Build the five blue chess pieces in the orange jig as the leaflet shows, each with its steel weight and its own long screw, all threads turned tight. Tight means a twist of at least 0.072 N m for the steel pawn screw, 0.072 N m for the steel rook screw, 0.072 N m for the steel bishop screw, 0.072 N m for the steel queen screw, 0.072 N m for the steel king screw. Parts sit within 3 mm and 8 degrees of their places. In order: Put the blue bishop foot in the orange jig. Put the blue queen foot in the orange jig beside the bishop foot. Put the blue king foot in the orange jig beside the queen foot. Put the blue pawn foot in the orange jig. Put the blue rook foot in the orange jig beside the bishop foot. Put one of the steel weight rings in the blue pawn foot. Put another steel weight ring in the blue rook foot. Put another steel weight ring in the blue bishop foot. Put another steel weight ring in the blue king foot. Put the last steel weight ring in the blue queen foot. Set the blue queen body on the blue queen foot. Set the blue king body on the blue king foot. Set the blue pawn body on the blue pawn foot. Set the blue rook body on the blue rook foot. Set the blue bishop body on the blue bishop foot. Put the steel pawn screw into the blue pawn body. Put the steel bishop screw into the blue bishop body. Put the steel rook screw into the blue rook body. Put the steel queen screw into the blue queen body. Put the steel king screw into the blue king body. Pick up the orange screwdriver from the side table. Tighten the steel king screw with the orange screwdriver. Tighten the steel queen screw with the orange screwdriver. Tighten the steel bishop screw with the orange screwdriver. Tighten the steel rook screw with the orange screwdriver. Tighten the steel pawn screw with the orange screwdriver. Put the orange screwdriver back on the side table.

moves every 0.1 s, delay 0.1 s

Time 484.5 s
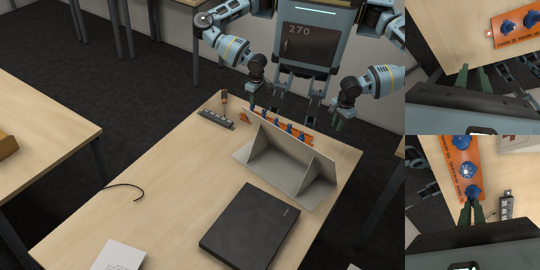C543 R559762588500600499442500419013e500684631 L648758540500600500459500591021e721679548

hold
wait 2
R500493501500500500535 L505497503
R501485502500500499500 L512495507
R505481506496500493500 L525496514
R511483511491500488500 L536499521
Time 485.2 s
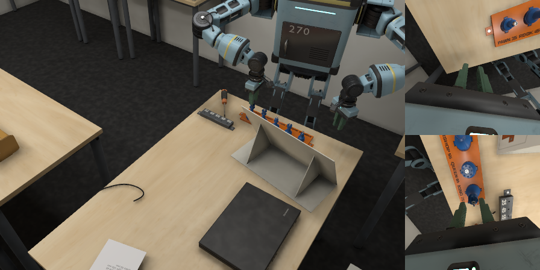C543 R559759588501600499442500419038e499683631 L651757541500600500459500591021e723679549

R514488515489500485500 L537500523
R514492515489500484500 L532500519
R513494514489500484500 L522502512
R514494514489500484500 L511505506
R514494514489500484500 L504505503
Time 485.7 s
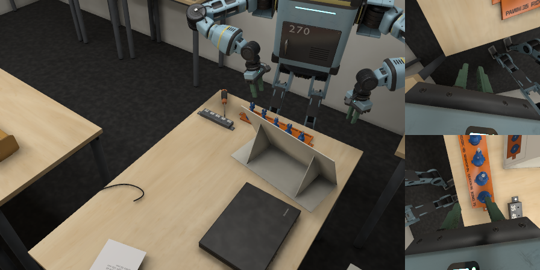C543 R566753596527594480442500419056e492683651 L668757551500600500459500591021e740677559

R513493514489500484500
R513493515489500484500e497495535
R514493516489500484500
R514492515489500484500
R513492515490500484500
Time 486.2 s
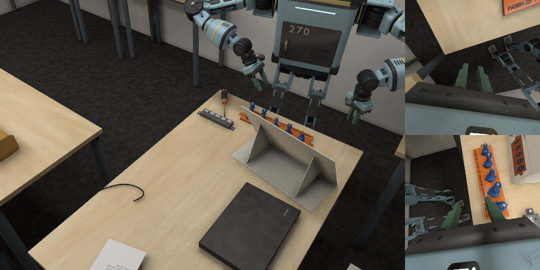C543 R574749604553576462442499419056e490682671 L669758552500600500459500591021e741678559

R513492516489500484500
R512492516489500484500
R510492516489500484500
R508493515489502484500
R505494516489504484500
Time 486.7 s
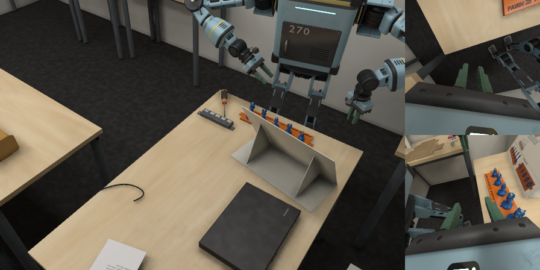C543 R580745613571548449442500419056e490680683 L669758552500600500459500591021e741677559

R501495518489505484500
R494498517489508485500
R486501516489512487500
R473506514491516490500
R461511512493520493500
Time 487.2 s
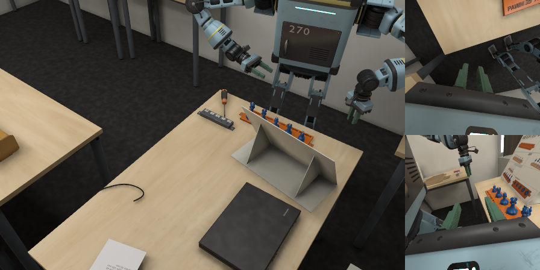C543 R578743622571515432431500428056e492682687 L669758552500600500459500591021e741677559

R454516509496523496500
R449519507499525499500
R447520506500525500500
R446521506500525500500
R446521507501526499500
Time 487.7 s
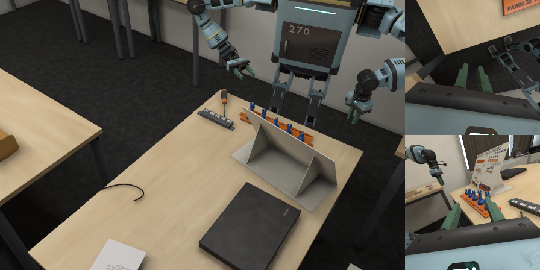C543 R552752628537506407407500463056e493684691 L669758552500600500459500591021e741677559

R448522507501525499500
R460526506500519500500
R473529503500513500500
R487524501500507499500e505522488
R497516499500503499500
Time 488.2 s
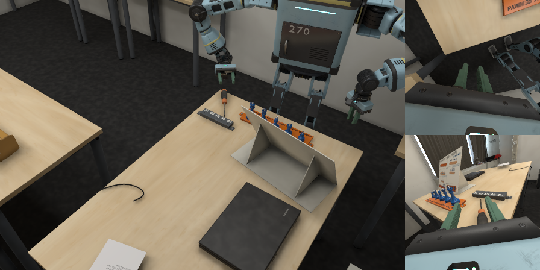C543 R528765632500506400400499500056e495693689 L669758552500600500459500591021e741677559

R500508498
hold
hold
hold
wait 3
R499505500
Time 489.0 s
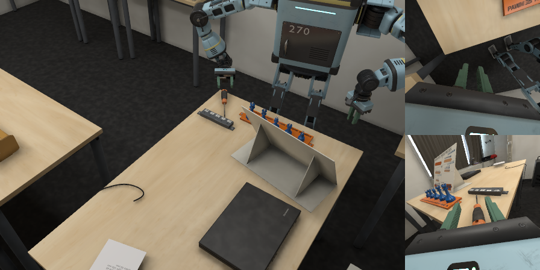C543 R527769632498505400400500502056e496697687 L669758552500600500459500591021e741677559

R499510500
R499516500500501500500
R498520499
R498519499
R499516500501501500500
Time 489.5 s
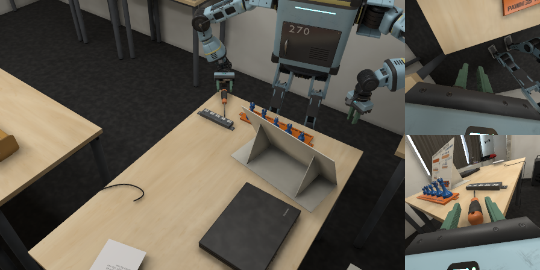C543 R526776631497505400400500503056e498703685 L669758552500600500459500591021e741677559

R500512498
R501509496
R500507496
R500505497
hold
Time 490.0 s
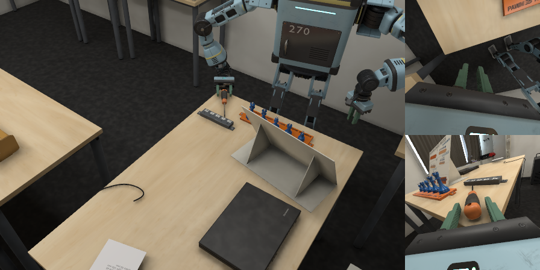C543 R526782630496506400400500504056e501708683 L669758552500600500459500591021e741677559

hold
hold
R500500500500500500460
R500500500500500500460
R500500500500500500460
R500500500500500500463
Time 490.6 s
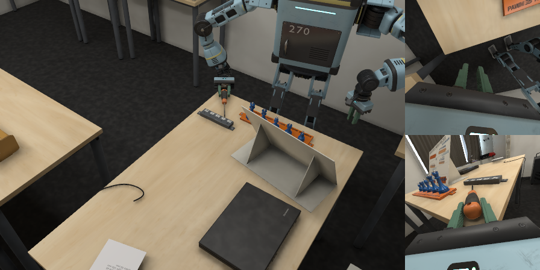C543 R526782630496506400400500504033e501708682 L669758552500600500459500591021e741677559

hold
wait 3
R500492500
R499482500
R499469499
R499461497e487469509
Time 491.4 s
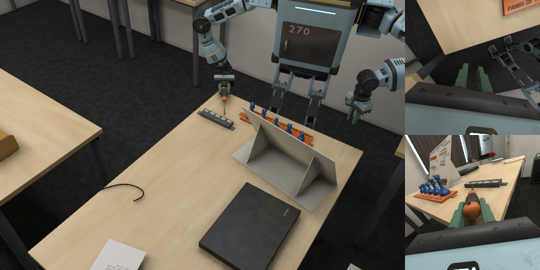C543 R526777630496507400400500504033e499705684 L669758552500600500459500591021e741677559

R499460486
R499465474
R498478461
R498490452
R498496447
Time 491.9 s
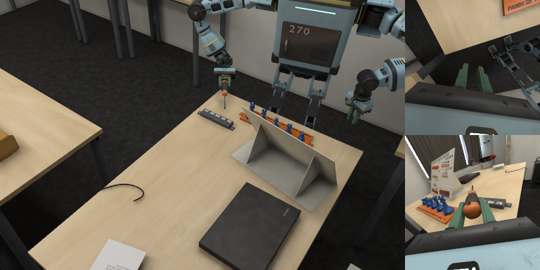C543 R525760616496506400400500504033e494690687 L669758552500600500459500591021e741677559

R498497447
R500496447501500501500e499507476
R501495449503500501500
R504490453508500500500
R508486460513500499500
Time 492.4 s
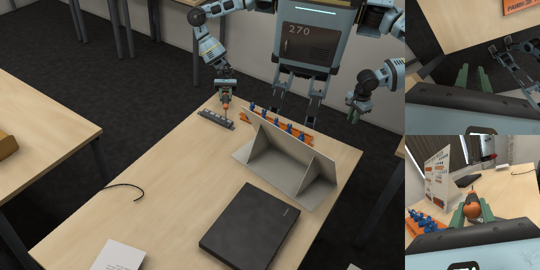C543 R525758587496510401400500504033e493694676 L669758552500600500459500591021e741677559

R511482473516500500500
R513481485518500500500
R514481494518500499500
R515482498518499499500e494478493
R514483502518499500500
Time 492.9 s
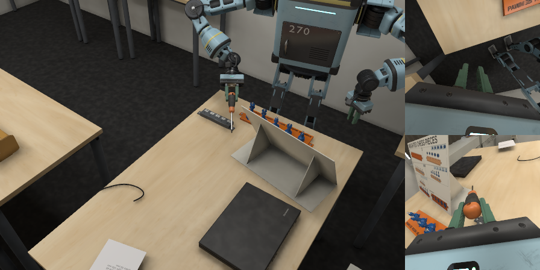C543 R532748576495541409400500505033e491686673 L669758552500600500459500591021e741677559

R513483504518500500500
R513483506519500499500
R515482507519500499500
R515482507519500500500
R514483507520500500500
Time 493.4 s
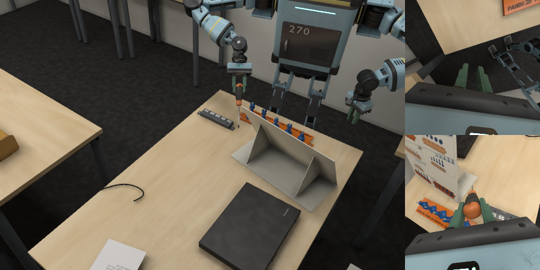C543 R540738579497570429400500505033e489675667 L669758552500600500459500591021e741678559

R514482507520500499500
R514481508519501500500
R514481508519501500500
R514481507520500499500
R514480507520501499500
